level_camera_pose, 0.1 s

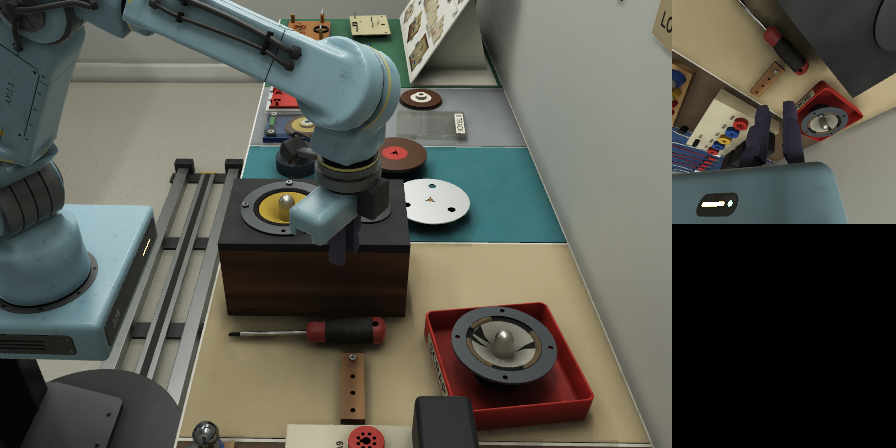R 11 471 595, 1 100 0, 58 -1 81, 15. Base. Camera 641, 0 60 80, 100 1 0
R503618399501600500558499581015 B500500500

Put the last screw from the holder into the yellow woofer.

R505626393500600500529499596015
